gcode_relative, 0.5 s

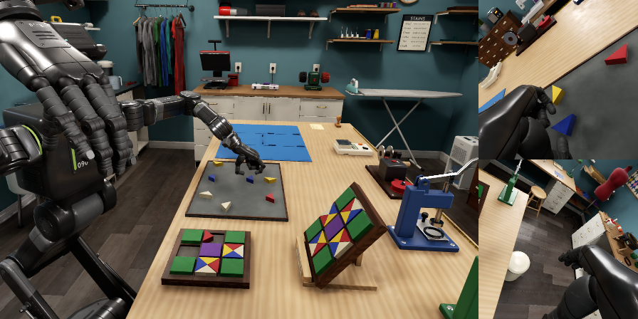R 556 -397 418, 0 0 -100, 100 0 0, 96, tips 15 -12 123, 21 106 124, 4 106 125, -13 107 122, -28 104 102. L 433 416 33, 4 3 -100, -89 -45 -5, 24, tips 17 -20 107, 16 -74 107, 7 -44 74, -10 -40 66, -22 -39 59. Camera 854 -631 540, -38 85 -36, 91 41 2

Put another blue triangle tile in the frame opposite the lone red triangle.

T2 G91 G1 X1.0 Y1.3 Z-15.3 A0.0 B0.0 C-0.2 S19.4
T2 M100 (thumb) 0.1 -4.1 -1.0
T2 M100 (index) 0.3 3.3 -0.4
T2 M100 (middle) 0.0 0.0 -1.1
T2 M100 (ring) 0.0 0.0 -1.0
